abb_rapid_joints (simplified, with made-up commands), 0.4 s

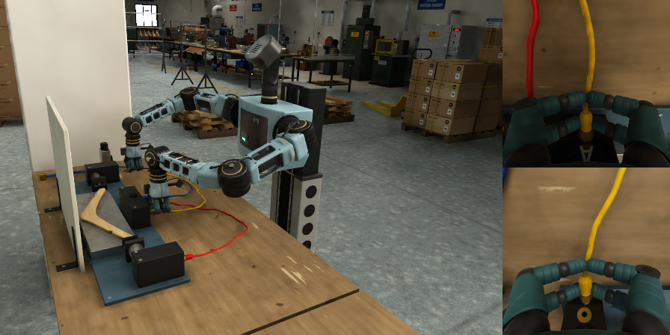R joints 105 76 -124 90 94 -70 -79, 448 -466 812, 2 0 -100, -1 100 0, 0, tips 19 -6 108, 19 7 107, -19 11 108, -19 -13 108. L joints 68 9 -77 77 65 -93 -26, 483 -13 811, 3 0 -100, 2 100 0, 0, tips 19 6 107, 19 -7 107, -19 -12 107, -19 12 107. Torso joints 630. Base. Camera 869 1248 1466, -49 -80 -34, -86 51 4
T_ROB_R: MoveAbsJ [105.4,76.4,-123.7,89.9,93.6,-70.3,-78.8], v10, fine, tool0;
T_ROB_R: g_MoveTo 0.0;
T_ROB_R: Set_thumb [18.6,-6.1,107.6];
T_ROB_R: Set_index [18.6,7.0,107.2];
T_ROB_R: Set_middle [-18.6,11.4,107.6];
T_ROB_R: Set_ring [-18.6,-13.0,107.6];
T_ROB_L: MoveAbsJ [67.6,9.1,-76.5,77.4,64.7,-93.3,-26.2], v10, fine, tool0;
T_ROB_L: g_MoveTo 0.0;
T_ROB_L: Set_thumb [18.6,6.3,107.4];
T_ROB_L: Set_index [18.6,-6.7,107.0];
T_ROB_L: Set_middle [-18.6,-12.1,107.2];
T_ROB_L: Set_ring [-18.6,12.2,107.3];
Set_torso [629.6];
Set_base [0.0,0.0,0.0];

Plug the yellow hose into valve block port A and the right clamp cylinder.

T_ROB_R: MoveAbsJ [105.4,76.2,-123.7,89.8,93.7,-70.3,-78.8], v20, fine, tool0;
T_ROB_R: g_MoveTo 0.6;
T_ROB_R: Set_thumb [18.6,9.4,91.0];
T_ROB_R: Set_index [18.6,-14.6,81.8];
T_ROB_R: Set_middle [-18.6,-11.5,82.6];
T_ROB_R: Set_ring [-18.6,10.9,82.4];
T_ROB_L: MoveAbsJ [67.3,9.6,-76.2,78.9,65.1,-94.2,-25.4], v20, fine, tool0;
T_ROB_L: Set_thumb [18.6,-9.9,91.3];
T_ROB_L: Set_index [18.6,14.6,82.2];
T_ROB_L: Set_middle [-18.6,11.3,82.2];
T_ROB_L: Set_ring [-18.6,-11.1,82.2];
Set_base [0.8,-0.1,0.0];
